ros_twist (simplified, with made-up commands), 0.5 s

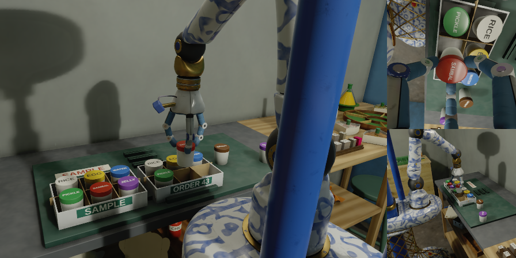R 388 38 148, 0 0 -100, 94 -33 0, 45, tips 0 -30 147, 26 15 147, -27 15 146. Base. Camera -250 398 453, 81 -48 -34, -50 -87 4

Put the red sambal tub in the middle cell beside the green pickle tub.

twist: {linear: {x: -0.004, y: -0.005, z: -0.056}, angular: {x: 0.00, y: 0.02, z: 0.02}}
gripper: {position: 0.031}
thumb: {thumb_x: 0.000, thumb_y: 0.000, thumb_z: 0.000}
index: {index_x: 0.000, index_y: 0.000, index_z: 0.000}
middle: {middle_x: 0.000, middle_y: 0.000, middle_z: 0.000}
cmd_vel: {linear: {x: 0.000, y: 0.000}, angular: {z: 0.000}}
